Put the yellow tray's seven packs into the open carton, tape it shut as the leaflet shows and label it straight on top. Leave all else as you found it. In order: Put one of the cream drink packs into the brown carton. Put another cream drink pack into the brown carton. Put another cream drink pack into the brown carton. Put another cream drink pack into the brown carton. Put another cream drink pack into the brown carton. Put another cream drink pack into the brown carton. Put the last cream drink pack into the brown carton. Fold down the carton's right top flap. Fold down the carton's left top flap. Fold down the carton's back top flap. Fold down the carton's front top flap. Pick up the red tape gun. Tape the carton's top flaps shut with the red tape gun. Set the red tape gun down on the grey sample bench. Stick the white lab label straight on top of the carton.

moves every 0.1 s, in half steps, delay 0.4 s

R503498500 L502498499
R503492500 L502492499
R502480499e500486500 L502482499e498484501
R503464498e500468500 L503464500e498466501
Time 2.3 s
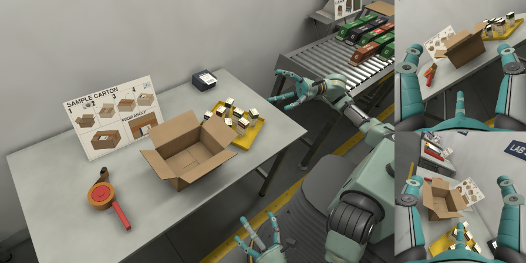C548 R592650442402507481481498598142t500418647i571541647m429541647e687691491 L559703332458507590591498542142t500582647i571459647m429459647e624756275

R503444498e499450498 L503444500e497450500
R504430499e497436500 L503430500e491438495
R504430499e498436501 L503430500e492438496
R503432500e498436501 L502432499e493438498
R502436499e500440500 L502436499e497440500
R502438499e500440500 L502436499e497440500
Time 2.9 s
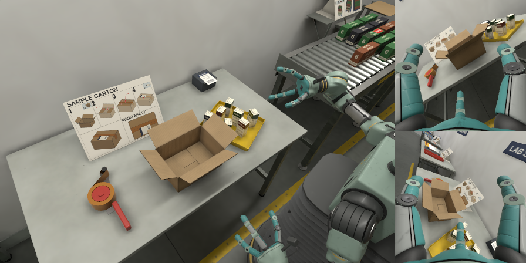C548 R592645442402507481481498598142t500418647i571541647m429541647e687684491 L559698332458507590591498542142t500582647i571459647m429459647e624750275

R502440499e500442500 L504438499e500440500
R503442500e500446500 L504442499e502442503
R504450499e503454500 L504452499e511446507
R504466499e504470499 L502466499e511462507
L502482499
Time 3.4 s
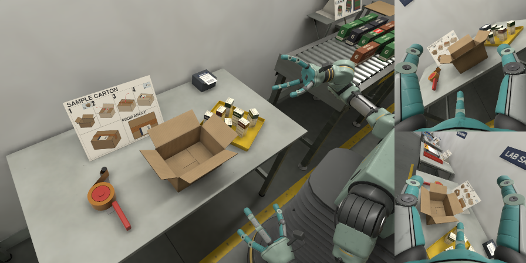C548 R591633442402507481481498598142t500418647i571541647m429541647e687672491 L559685332458507590591498542142t500582647i571459647m429459647e623738274

hold
hold
hold
B501501500
B503507499
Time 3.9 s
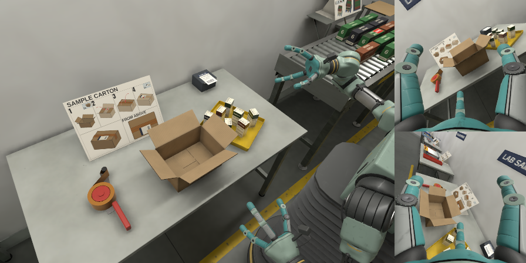C548 R592626442402507481481498598142t500418647i571541647m429541647e688666491 L559678332458507590591498542142t500582647i571459647m429459647e625731275

B506516496
B509527494
B513536492
B517545491
B520552489
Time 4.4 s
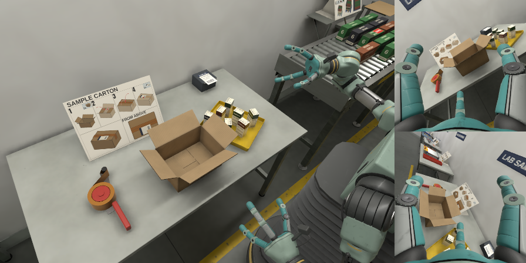C548 R591625442402507482481498598142t500418647i571541647m429541647e685666489 L558678332458507591591499542142t500582647i571459647m429459647e621731274

B522558488
B524562487
B525566486
B525567486
B525567486
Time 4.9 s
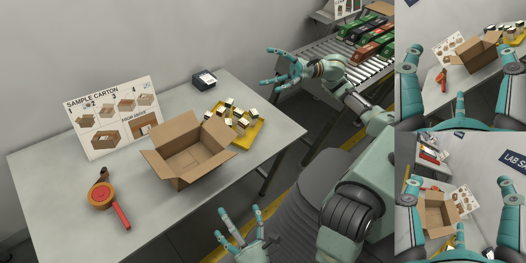C548 R569625434401507485485498599142t500418647i571541647m429541647e667666479 L533678326461507592592498539142t500582647i571459647m429459647e595731266

B525565487
B524563487
B522558488
B520552489
B517544491
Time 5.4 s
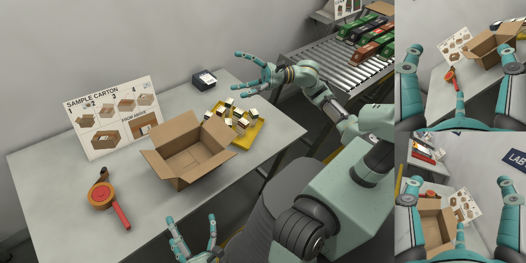C548 R539625425401507490490497599142t500418647i571541647m429541647e639666465 L497678318466507594594498534142t500582647i571459647m429459647e558731256

B513535492
B509526494
B506516496
hold
hold
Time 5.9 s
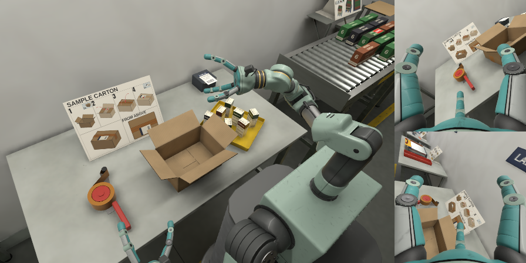C548 R517626419400508494493497600142t500418647i571541647m429541647e619666456 L471678314469507595595498531142t500582647i571459647m429459647e529731250

hold
hold
hold
hold
hold
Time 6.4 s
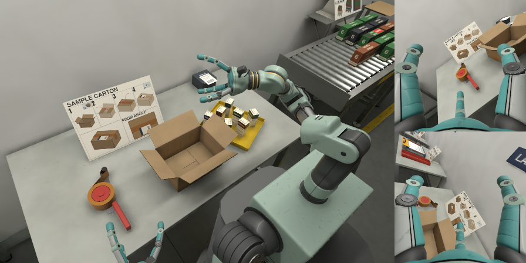C548 R515625419400507494494498600142t500418647i571541647m429541647e616666455 L468678314470507595595498530142t500582647i571459647m429459647e525731249

hold
hold
hold
R502504503500502497500
R501516514501504492500
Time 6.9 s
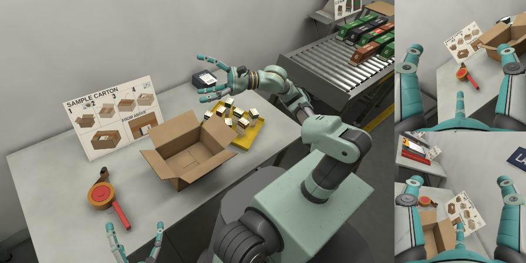C548 R514625419400507494494498600142t500418647i571541647m429541647e615666455 L467678314470507595595498530142t500582647i571459647m429459647e525731249

R500532533501508482500e526480505
R504554558501512472500e545466506
R514572583498518461500e563454507
R529592609494524454500e582450505
R550604636491530449500e595444502
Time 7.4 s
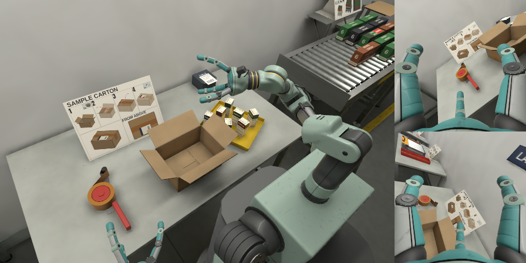C548 R514628421401511496496497600142t500418647i571541647m429541647e617665455 L467678314470507595595498530142t500582647i571459647m429459647e525731249

R576612656487536444500e608438492
R606616673482544443500e620436485
R640614680474548444500e624442477
R667610679468552449500e630448468
R690604667461554457500e631458460
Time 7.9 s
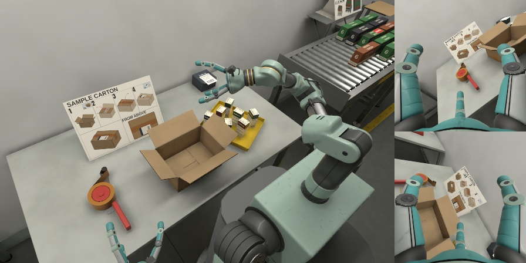C548 R519646442408539510511500599142t500418647i571541647m429541647e632656455 L467678314470507595595498530142t500582647i571459647m429459647e525731249

R701596648460554465500e624472454
R704586626459552473500e614482452
R694578600460550481500e602490452
R677570575462544487500e590500453
R650558553467538493500e572504459
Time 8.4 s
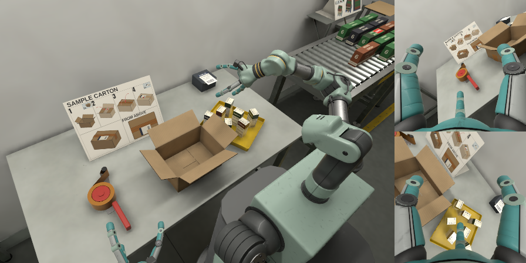C548 R550668475432569524543511589142t500418647i571541647m429541647e657646449 L468678314470507595595498530142t500582647i571459647m429459647e525731249

R618546535474530495500e556508467
R584532521480520497500e536504477
R550518509489512499500
R525508503
hold
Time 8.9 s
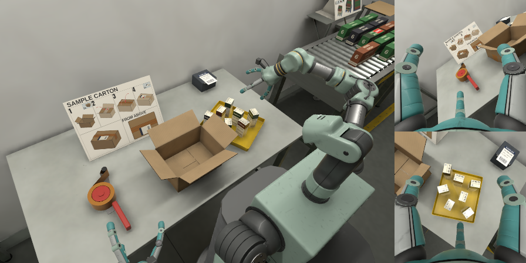C548 R583682491445580523568526569142t500418647i571541647m429541647e674646441 L468678314470507595595498530142t500582647i571459647m429459647e525731249

hold
hold
hold
hold
R499494496
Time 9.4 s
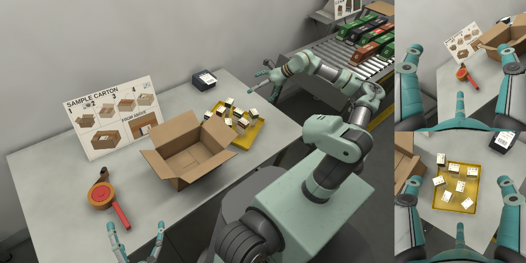C548 R589684492447582522571529564142t500418647i571541647m429541647e677647439 L468678314470507595595498530142t500582647i571459647m429459647e524731249

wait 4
R500496497
L500498503502502499500
L499496508502504499500
L499492518504508499500
L499488528504512499500
L501482540506516498500
L501478550508520497500e442502530
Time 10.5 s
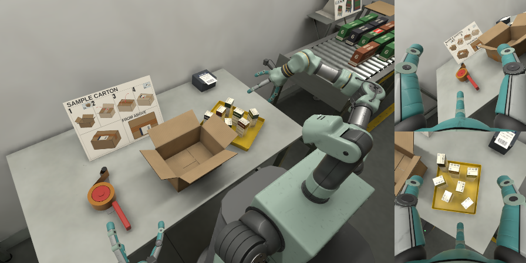C548 R589684492447582522571529564142t500418647i571541647m429541647e677646439 L468678315470507595595498530142t500582647i571459647m429459647e524731249

L502474559508524497500e431502535
L504470568508528497500e422500543
L509466574506530495500e415494543
L514462580505534496500e407488547
L519458587502536496500e400480550
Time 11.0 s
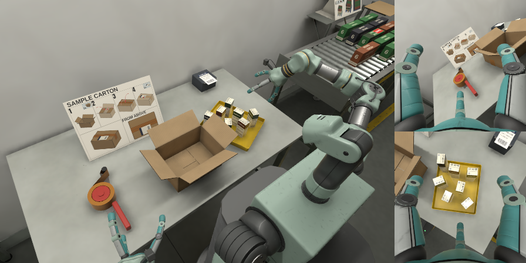C548 R589684492447582522571529564142t500418647i571541647m429541647e677646439 L468675322479504598598496521142t500582647i571459647m429459647e516731253

L524454590500538497500e394472552
L530452591498538497500e389462553
L534452590493538498500e388452554
L540452588490538500500e388442554
L543456585484536502500e388430551
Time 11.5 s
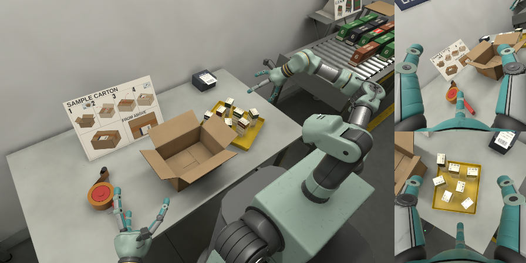C548 R589684492447582522571529564142t500418647i571541647m429541647e677646439 L471669337501501600600493500142t500582647i571459647m429459647e498729262

L546460579480532503500e391420549
L544466573474528502500
L543472565471524505500
L538478559468520504500
L532486551464514505500
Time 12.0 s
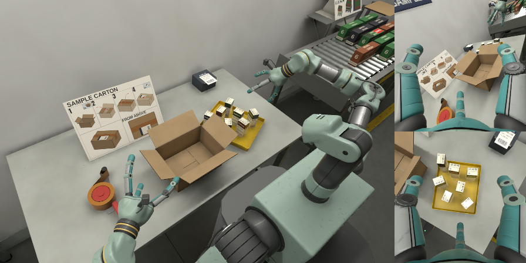C548 R589684492447582522571529564142t500418647i571541647m429541647e677646438 L478660355525506596596491475142t500582647i571459647m429459647e477718272

L522492541462508507500e430384511
L513500533459502506500e440380501
L501504524461494505500e451380490
L489510516460488503500e461384482
L476512506461482502500e472388474
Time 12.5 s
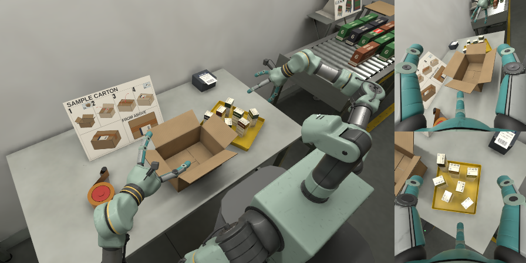C548 R589684492447582522571529564142t500418647i571541647m429541647e677646438 L486657367539526588592487463142t500582647i571459647m429459647e460698278

L466514496461478502500e480396465
L459516486464472500500e492402463
L451516480467468500500e499410456
L446516473470466498500e506416452
L443516466472464496500e511426449
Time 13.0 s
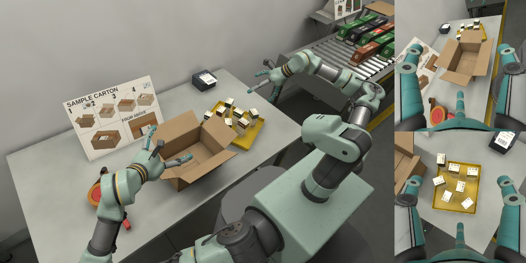C548 R589684492447582522571529564142t500418647i571541647m429541647e677647438 L485659371534550580594481472142t500582647i571459647m429459647e452676275

L439516461475462494500e514438446
L440516455479462493500e520450447
L440516453482462493500e521462448
Re496496501 L445514452485464491500e523468452
L448512452488466491500e524474456
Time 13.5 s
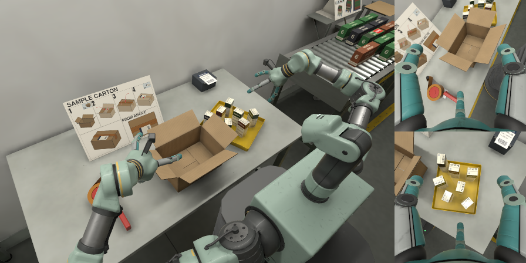C548 R589684492447582522571529564142t500418647i571541647m429541647e677646438 L475663367519566572597477496142t500582647i571459647m429459647e453660265

L452512454490468490500e524482459
L459512456491470492500e523488464
L465510461493474491500e518490468
L470510465494478492500
L477508470495482494500
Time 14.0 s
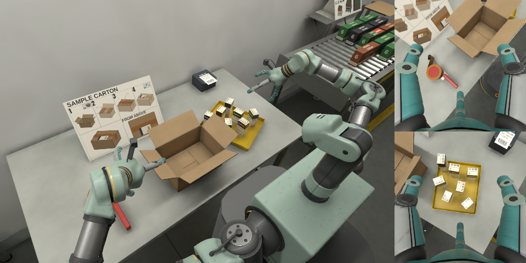C548 R589684492447582522571529564142t500418647i571541647m429541647e677646438 L464666359506573568594472522142t500582647i571459647m429459647e458653255

L483506475496486495500
L488504481498490497500
hold
hold
hold
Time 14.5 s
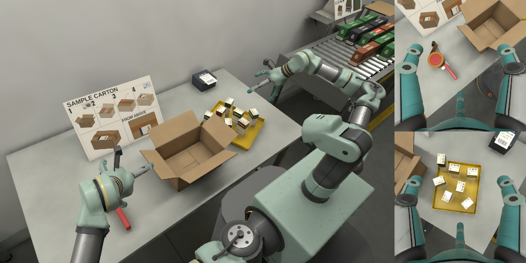C548 R589684492447582522571529564142t500418647i571541647m429541647e677646438 L457669352499576565587469538142t500582647i571459647m429459647e461651249

hold
hold
hold
L502496496
L502494496
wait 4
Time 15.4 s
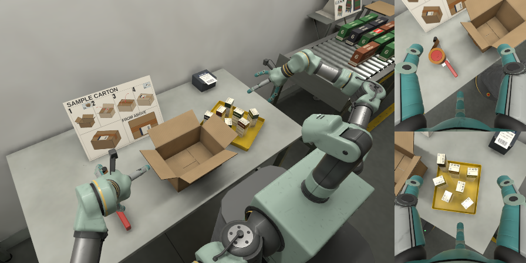C548 R589684492447582522571529564142t500418647i571541647m429541647e677646438 L456669351498577564585468541142t500582647i571459647m429459647e462651248

R498510491499506498500t500508500i493496500m507496500
R492526483498512497500t500512500i490494500m510494500
R485550471496522495500t500511500i490494500m510494500
R478570462496530495500t500509499i491495499m509495499
R472586454496538495500t500506500i491495500m509495500
R470596448495540494500t500505500i490495500m510495500
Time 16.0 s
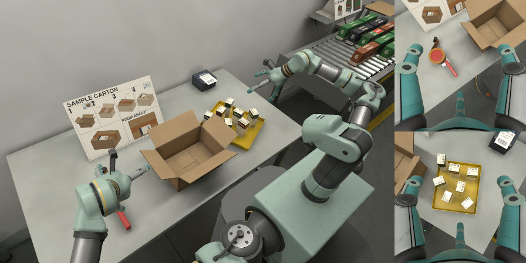C548 R589685491447582523572529563139t500422647i567539647m433539647e677646438 L456669350498577564585468541142t500582647i571459647m429459647e462651248

R468596446497540492500t500505500i490494500m510494500
R471590449495538494500t500507500i490494500m510494500
R475574458496532495500t500508500i490494500m510494500
R483556468498526497500t500508500i490494500m510494500
R490532480t500508500i490494500m510494500 L503498498
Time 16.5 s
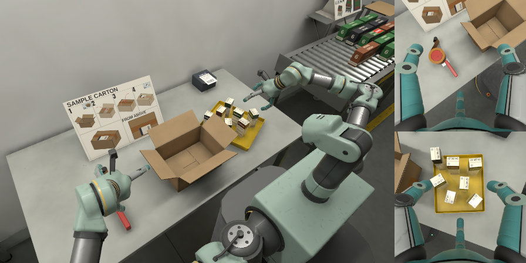C548 R584699485457585530585527546107t500435647i552530647m448530647e675649440 L456669350498577564585468541142t500582647i571459647m429459647e462651248

R496516488t500508500i495497500m505497500
Rt500509500i496497500m504497500
Rt500511500i497498500m503498500
Rt500501500i498499500m502499500
Rt500506499i489494498m511494498
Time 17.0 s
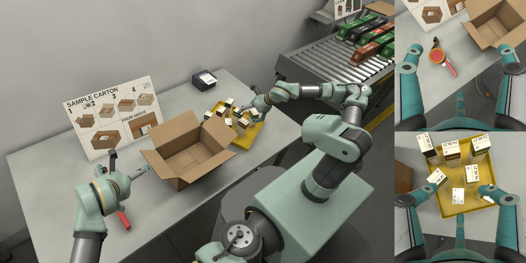C548 R580712478465587536592525529077t500447647i538522647m462522647e669651444 L456669350498577564585468541142t500582647i571459647m429459647e462651248

Rt500504500i499499500m501499500
Rt500507499i493496498m507496498
Rt500503500i504502500m496502500
R503498500i503502500m497502500
hold
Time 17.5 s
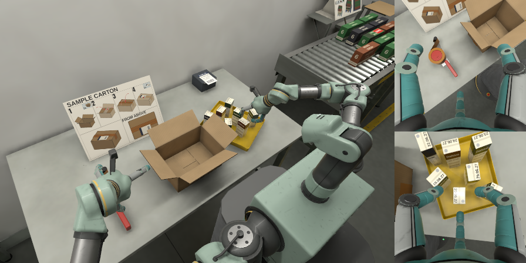C548 R580713478466587536593525528061t500457646i531518646m469518646e669651444 L456669350498577564585468541142t500582647i571459647m429459647e462651248

hold
hold
R502514499
R500534497
R499560496e488514507
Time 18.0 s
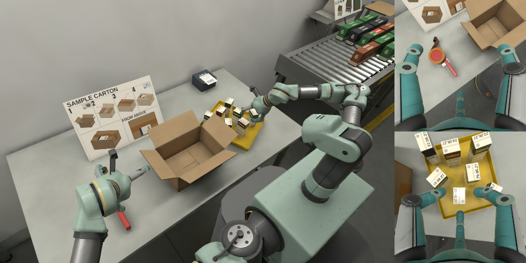C548 R580713478466587536593525528061t500461646i533519646m467519646e669651444 L456669350498577564585468541142t500582647i571459647m429459647e462651248

R499578496
R499582496
R502576496t500503500i498499500m502499500
R502562496t500504499i495497499m505497499
R502550496t500502500i498499500m502499500
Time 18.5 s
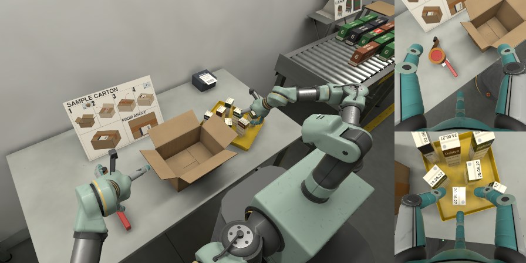C548 R580720478466587536593525528061t500461646i533519646m467519646e668653445 L456669350498577564585468541142t500582647i571459647m429459647e462651248

R500532497t500505499i494496499m506497499
Rt500499501i501501501m499501501
Rt500499501
Rt500502501i498499501m502499501
Rt500505500
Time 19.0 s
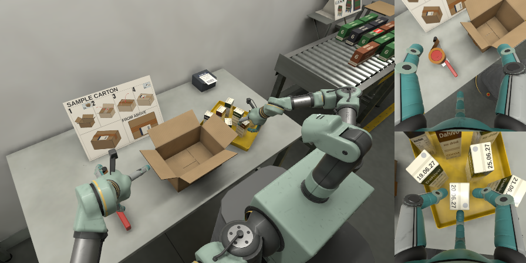C548 R580732478466587536593525528054t500465646i530517646m470517646e666658446 L456669350498577564585468541142t500582647i571459647m429459647e462651248

Rm504497500
Rt500505500i496497500m504497500
Rt500505500i496497500m504497500
Rt500501500i496498500m504498500
Rt500499500i500500499m505498500
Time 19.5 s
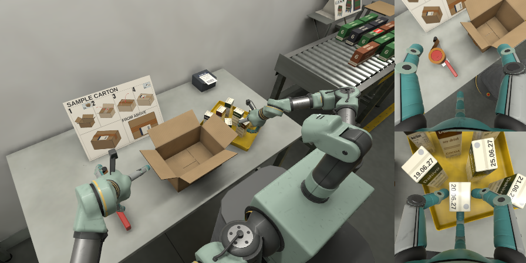C548 R580733477466587536593525528047t500469647i527516647m473516647e666658446 L456669350498577564585468541142t500582647i571459647m429459647e462651248

Rt500505498i495497498m504498498
Rt500512496i487492495m511494495
Rt500518493i480488491m517490491
Rt500518493i479487490m518489491
hold
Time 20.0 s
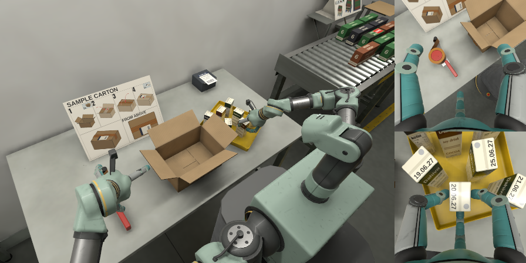C548 R580733477466587536593525528042t500470647i525515646m477513647e666658446 L456669350498577564585468541142t500582647i571459647m429459647e462651248

hold
R502482499i482486490m517490492
R502462499i482485490
R502432499
R502406499i482484490m513493494
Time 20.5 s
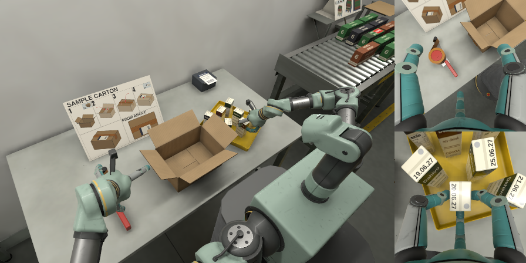C548 R580733477466587536593525528037t500472646i523515646m479512645e666658446 L456669350498577564585468541142t500582647i571459647m429459647e462651248

R502380499500502500500
R502362499
R502352499e509446493
R500346497i483483490e502438493
R494346492
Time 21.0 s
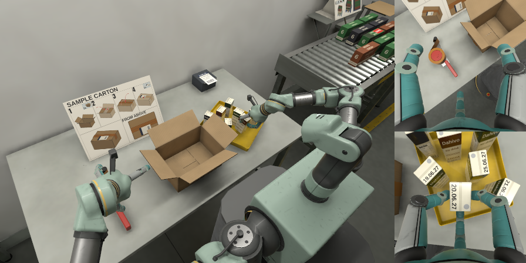C548 R580722478466587536593525528035t500472646i523515646m481511645e668654445 L456669350498577564585468541142t500582647i571459647m429459647e462651248

R484352482497502500500
R457372465497504500500t500517493i483482489
R432396444496506498500
R407428425498506497500
R391456415496506495500
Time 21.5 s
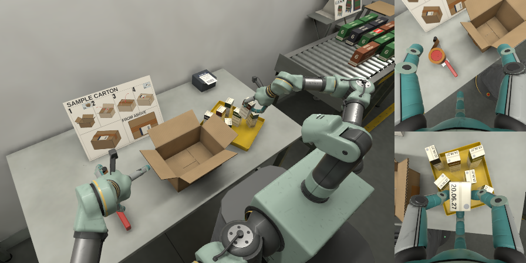C548 R579694477466587536593525527035t500472646i523514646m481511645e669643443 L456669350498577564585468541142t500582647i571459647m429459647e462651248

R385476407496506495500
R381488405495508496500i483482490m511493495
R383494404e348458516
R381500405496506498500e345462509
R385512407496506498500
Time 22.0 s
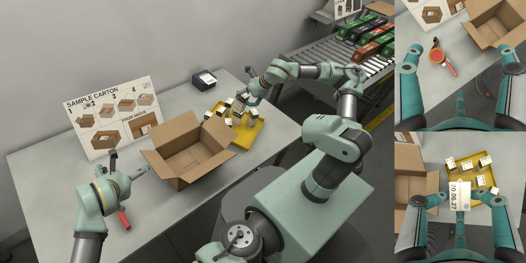C548 R563680465469588535594523523035t500472646i524514646m482511645e651632449 L456669350498577564585468541142t500582647i571459647m429459647e462651248

R389524409496506498500
R402540419i483481489m510493495
R417548432497504500500
R438546449m509494496
R459538463
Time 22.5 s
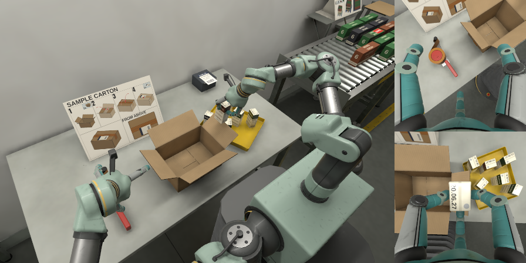C548 R540681447473590534596522518035t500472646i524514646m482511645e622625451 L456669350498577564585468541142t500582647i571459647m429459647e462651248

R478522479
R491512489500500500500
R499502496
Rt501517493i483481489m508494496
hold
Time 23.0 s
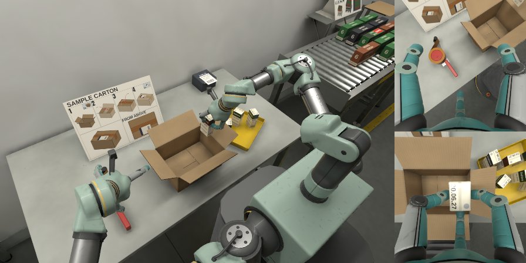C548 R527690437474591533596521516035t500472646i524513646m482511645e605628449 L456669350498577564585468541142t500582647i571459647m429459647e462651248

hold
R503514498t501517493i483480489m507494497
R503534498
R503566498
R504592499
R504610499
